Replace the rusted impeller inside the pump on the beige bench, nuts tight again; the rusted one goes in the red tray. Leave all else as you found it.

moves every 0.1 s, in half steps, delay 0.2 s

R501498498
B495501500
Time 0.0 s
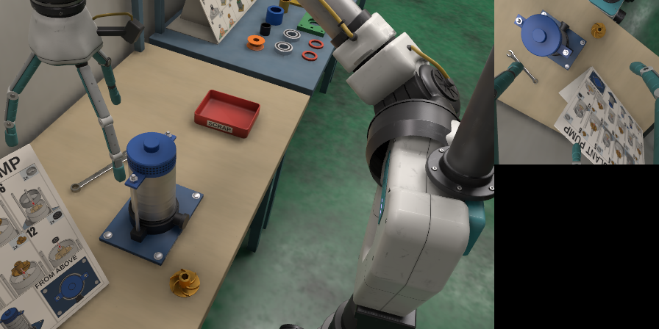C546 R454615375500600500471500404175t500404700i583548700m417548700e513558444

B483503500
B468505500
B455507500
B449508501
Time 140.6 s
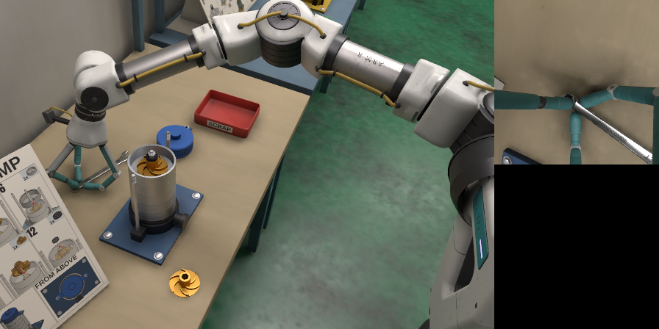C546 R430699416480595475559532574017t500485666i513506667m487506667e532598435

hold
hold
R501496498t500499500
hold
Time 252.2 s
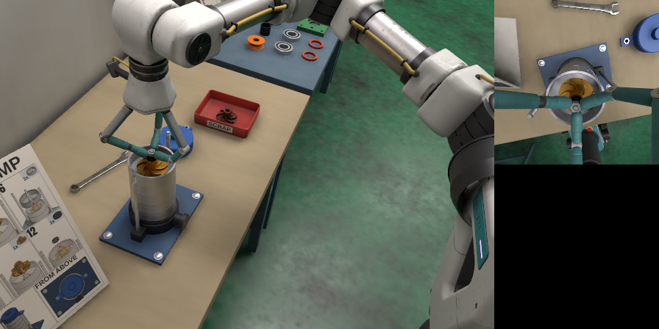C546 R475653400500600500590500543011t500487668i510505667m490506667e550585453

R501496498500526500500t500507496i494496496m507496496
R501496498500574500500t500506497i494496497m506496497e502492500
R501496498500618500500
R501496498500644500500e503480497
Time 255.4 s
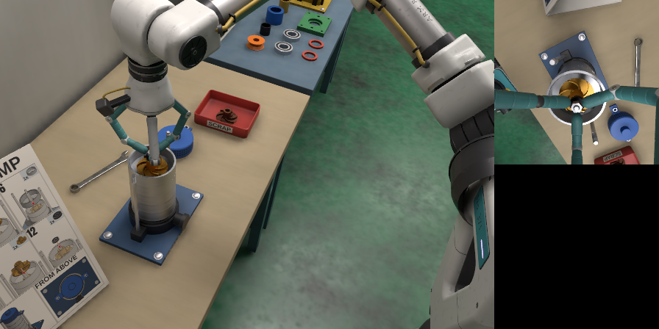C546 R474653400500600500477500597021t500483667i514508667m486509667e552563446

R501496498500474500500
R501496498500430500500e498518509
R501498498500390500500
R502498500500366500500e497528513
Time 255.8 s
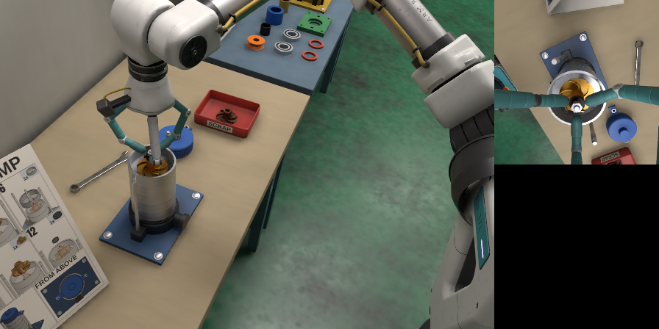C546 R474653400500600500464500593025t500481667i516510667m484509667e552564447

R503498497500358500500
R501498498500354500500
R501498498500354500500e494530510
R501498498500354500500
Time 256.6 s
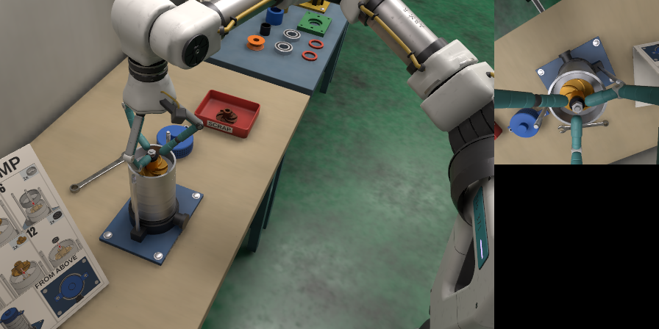C546 R475653400500600500405500469025t500481667i516510667m484509667e551572450

R501496498500354500500e497520507
R503500497500354500500
R501498498500352502500e500522508
R501498498500352502500
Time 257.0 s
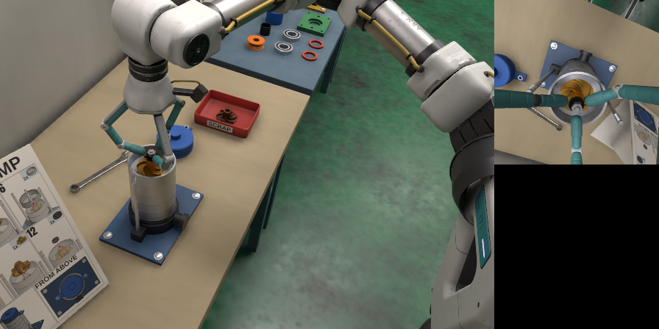C546 R475653400500600500469500405025t500481667i516510667m484509667e551577452

R501496498500352500500e497522505
R501498498502354500500
R501496496500354500500e497520503
R501500496500354500500
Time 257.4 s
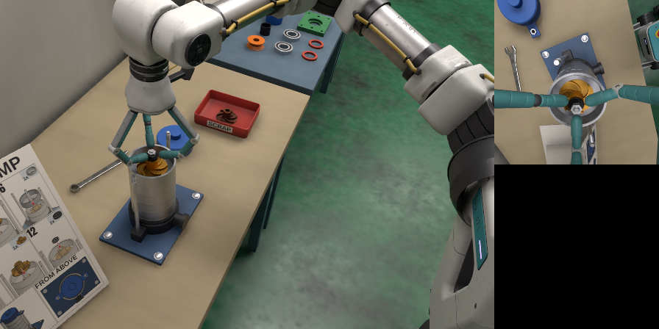C546 R475653400500600500541500409025t500481667i516510667m484509667e551580453

R501498498500378500500e499514502
R501500498500422500500
R501496498
hold
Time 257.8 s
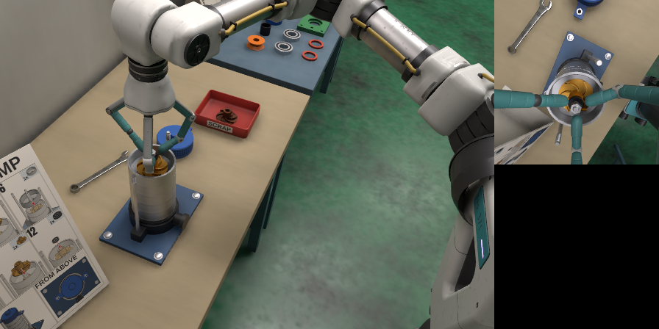C546 R475653400500600500593499462025t500481667i516510667m484509667e550583453

hold
hold
Rt500502500i498499500m502499500
Rt500505500i496497500m504498500
hold
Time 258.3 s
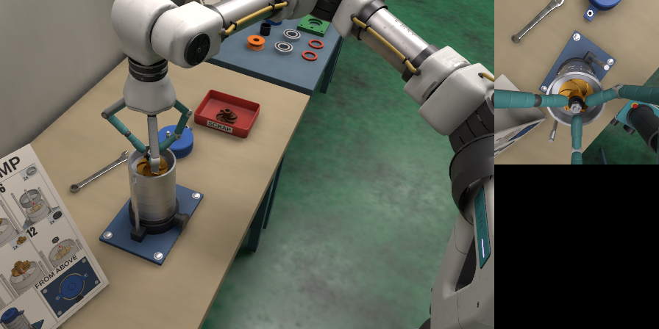C546 R475653400500600500596500471025t500481667i516509667m484509667e550583453

Rt500505500i496498500m504497500
Rt500505500i496498500m504497500
Rt500505500i496498500m504497500
Rt500501500i499500500m501500500
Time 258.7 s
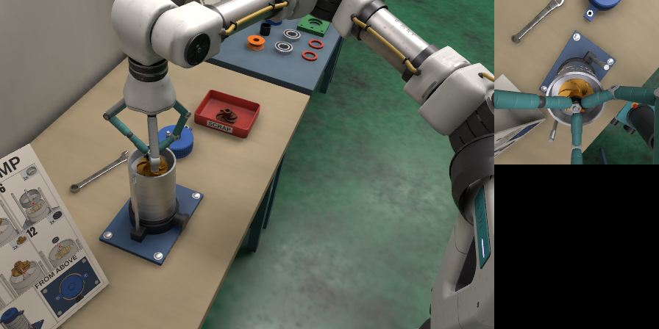C546 R475653400500600500596500471014t500487667i512507667m488507667e550583453

Rt500502498i498499498m503498498
Rt500504497i496498497m505497496
Rt500504497
R501498498500508502500t500505497i496497498m505497497
R501496498500548502500
R501496498500596500500e502490500
R501496498500632500500t500504498
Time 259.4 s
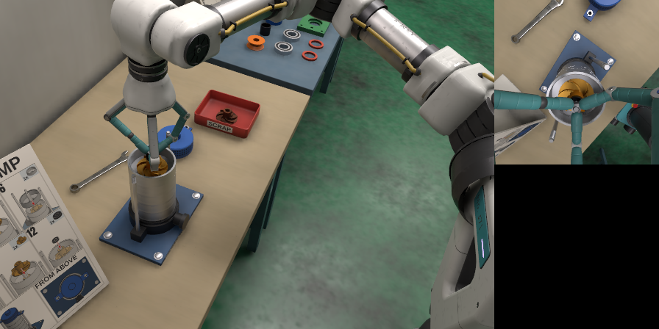C546 R475653400500600500595500470009t500489667i509505666m490506667e550583453

R501498498500648500500e503480497
R503498497500654500500t500505498i494497498m506495497
R501496498500656500500t500506497i494497497m507495496
R501498498500656500500m508494495e501480494
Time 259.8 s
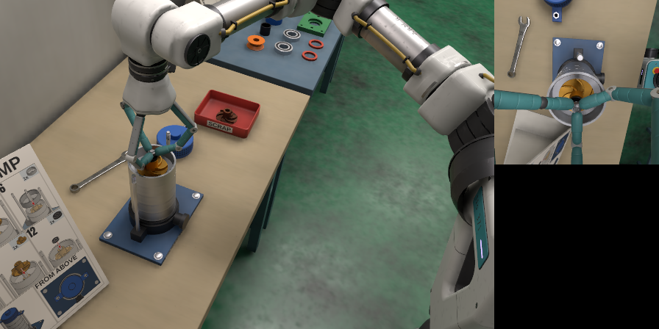C546 R474653400500600500560500420009t500489667i509505667m490506667e550581453

R501498498500656500500m508495495
R501498498500656500500i494496496
R501498498500656500500e503478493
R502498500500656500500
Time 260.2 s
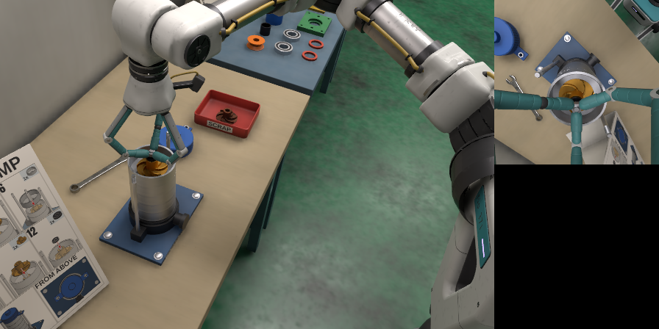C546 R475653400500600500476500403009t500490667i509506667m490506667e551577452

R502496500500656500500e504474493
R502496500500656500500
R502496500500656500500e502476491
R501498498500656500500
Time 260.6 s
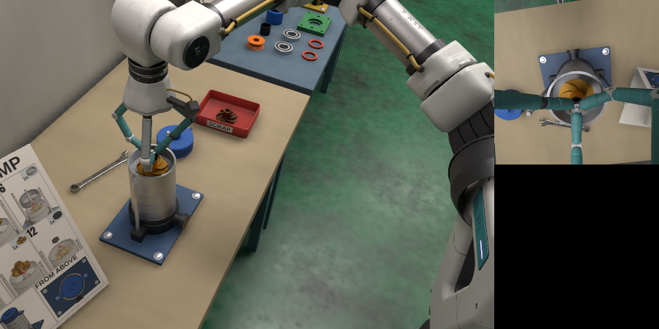C546 R474653400500600500405500468009t500490667i509506667m490506667e551572450

R501498498500656500500e504472489
R502498500500656500500
R502496500500656500500
R504498499500656500500e505468486
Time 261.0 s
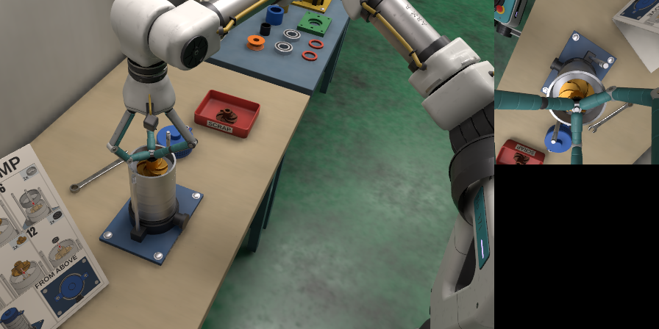C546 R474653400500600500410500543009t500490667i509506667m491506667e551569449

R503496497500656502500
R503496497500658502500
R501498498500648500500t500504498i494498497m505496497e504468483
R502496500500608500500t500501499i498499499m502499499
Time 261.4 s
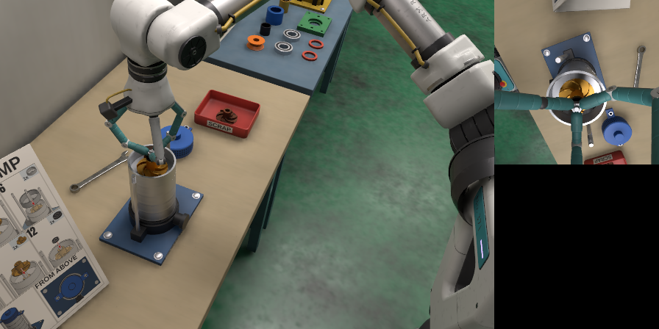C546 R474653400500600500477500597009t500489667i510505667m491505667e552563446

Rt500499500i501500500m499500500
Rt500499500i501501500m499501500
R501498498t500499500i502501500m498501500
Rt500498500i502502500m498501500
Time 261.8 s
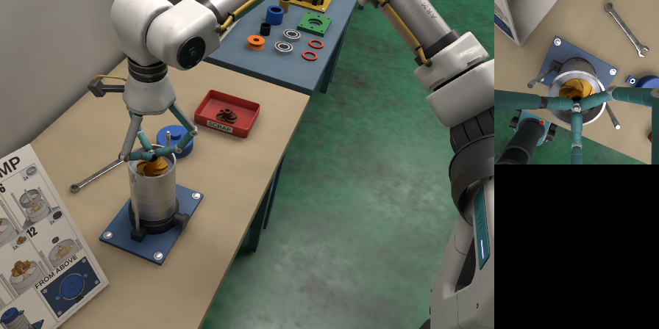C546 R475653400500600500542500591010t500488667i510505667m491506667e553559444

Rt500495499i505503500m495503500
Rt500494500i505503500m495503500
hold
hold
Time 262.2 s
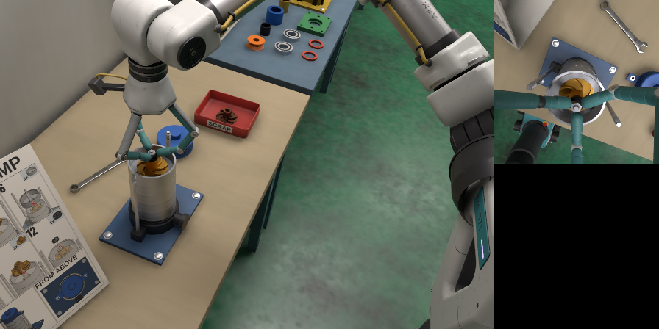C546 R475653400500600500545500589019t500484667i514508667m487508667e553558444

hold
Rm499500500
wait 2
R501498498500452500500
R501498498500402500500
R501498498500364500500e497538521
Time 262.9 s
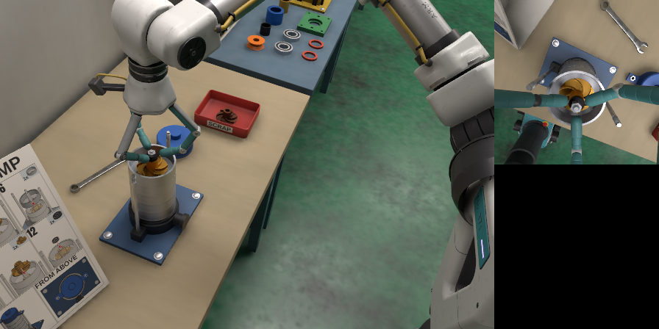C546 R475653400500600500544500590026t500481667i517509667m483509667e553559444

R501498498500350500500
R501496498500346500500e496536517
R503498497500344500500
R501496498500344500500e500532516
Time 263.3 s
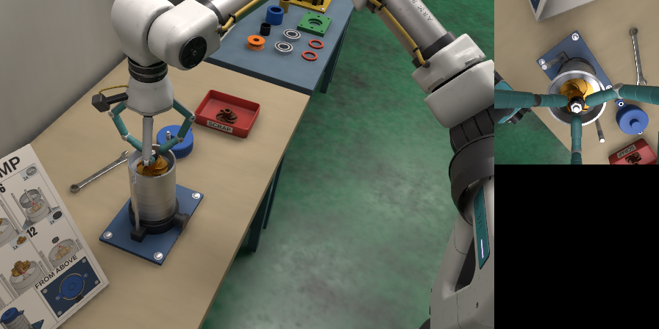C546 R474653400500600500482500598026t500481667i517509667m483509667e552563446

R501498498500344500500
R501496498500344500500e496530511
R501498498500344500500
R501498498500342500500e496528509
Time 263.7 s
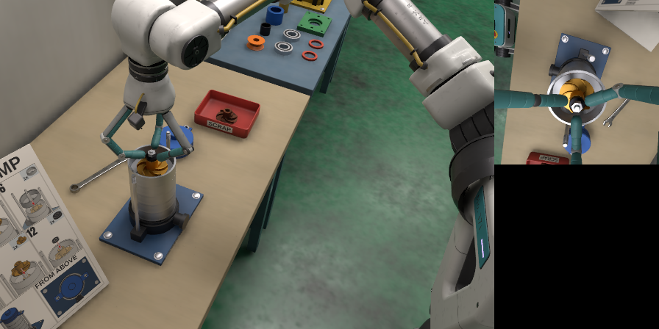C546 R475653400500600500413500548026t500481667i517509667m483509667e552569449

R501498498500342500500
R501498496500342500500e500524508
R501500498500344500500
R501498498500344500500
